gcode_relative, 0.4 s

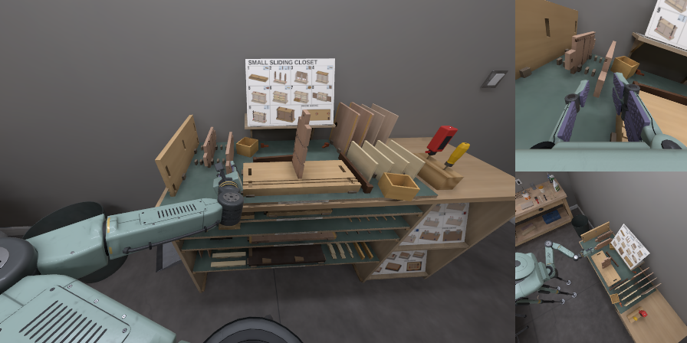R 787 83 109, 97 13 -20, 18 -95 25, 40. Base. Camera 243 -5 509, 80 -4 -60, -6 -100 0

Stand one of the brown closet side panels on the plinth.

G91 G1 X4.0 Y3.9 Z-8.0 A12.2 B-5.0 C-8.0 S39.7
